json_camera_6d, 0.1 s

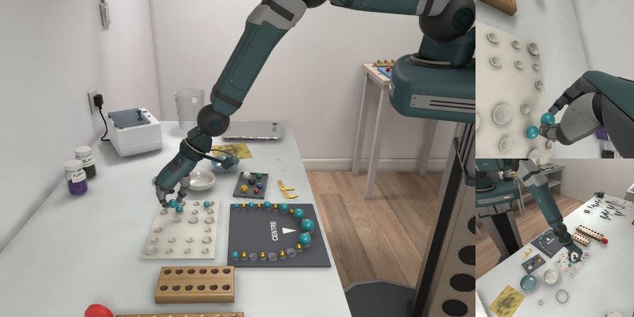R -163 108 957, -11 72 68, -82 32 -47, 9, tips 15 30 125, 15 64 126, 7 44 68. Camera 570, -1 -90 -44
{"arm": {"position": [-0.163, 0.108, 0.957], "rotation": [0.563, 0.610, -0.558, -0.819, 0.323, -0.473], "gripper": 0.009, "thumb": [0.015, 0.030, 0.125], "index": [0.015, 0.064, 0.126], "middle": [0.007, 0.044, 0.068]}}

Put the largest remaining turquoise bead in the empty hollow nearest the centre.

{"arm": {"position": [-0.118, 0.112, 0.932], "rotation": [0.622, 0.589, -0.516, -0.776, 0.372, -0.510], "gripper": 0.000, "thumb": [0.015, 0.037, 0.123], "index": [0.016, 0.056, 0.124], "middle": [0.007, 0.044, 0.066]}}
